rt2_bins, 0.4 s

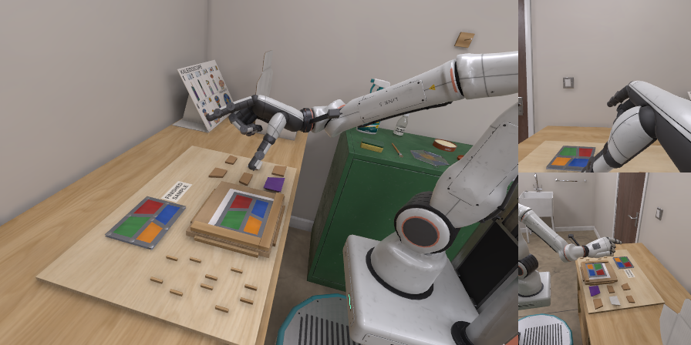R 559 -33 218, 57 59 -57, 80 -23 56, 99, tips 21 -16 175, 21 149 176, 9 62 105, -14 57 94, -30 55 84. Base. Camera 391 541 484, 13 -85 -51, -97 -22 12

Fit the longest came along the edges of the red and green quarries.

1 128 128 128 128 128 128 68 128 128 128 128 128 128 128 128 128 128 128 128 128 128 128 128 128 128
